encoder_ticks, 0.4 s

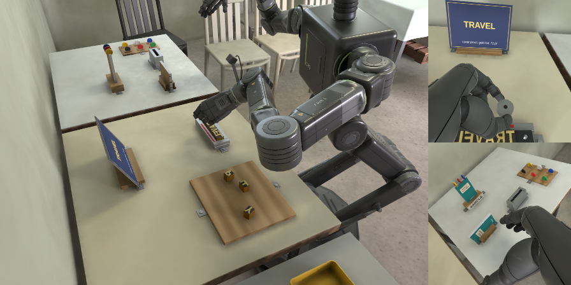R joints 12 68 49 130 -95 102 -87, 366 -382 290, 40 63 -66, 68 -69 -25, 96, tips 15 -12 123, 21 106 124, 4 106 125, -13 107 122, -28 104 102. L joints 87 32 -95 131 24 -89 147, 461 18 86, 35 -55 -76, -85 -53 0, 12, tips 15 -26 124, 16 -63 126, 7 -45 63, -10 -44 56, -22 -42 51. Torso joints 217. Base. Camera 542 908 694, -11 -77 -63, -99 14 0
2183,2818,2601,3525,965,3204,1062,96,15,-12,123,21,106,124,4,106,125,-13,107,122,-28,104,102,3038,2416,965,3535,2323,1036,3722,12,15,-26,124,16,-63,126,7,-45,63,-10,-44,56,-22,-42,51,217,0,0,2048

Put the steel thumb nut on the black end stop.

2183,2819,2600,3526,965,3203,1063,96,15,-12,123,21,106,124,4,106,125,-13,107,122,-28,104,102,3029,2394,930,3512,2293,1183,3648,0,16,-39,121,17,-53,123,7,-45,63,-10,-44,55,-21,-41,51,217,0,0,2048
